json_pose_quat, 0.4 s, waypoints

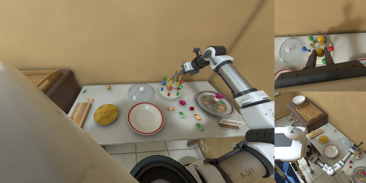R 862 92 986, 37 46 -81, 76 -65 -2, 25. Base. Head 34 44. Camera 238 46 1332, 60 40 -69, 56 -83 0
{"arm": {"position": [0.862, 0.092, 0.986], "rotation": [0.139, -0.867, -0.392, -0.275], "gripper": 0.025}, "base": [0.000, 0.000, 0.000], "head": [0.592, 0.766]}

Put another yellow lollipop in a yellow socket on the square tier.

{"arm": {"position": [0.860, 0.091, 0.975], "rotation": [0.138, -0.867, -0.392, -0.274], "gripper": 0.020}}
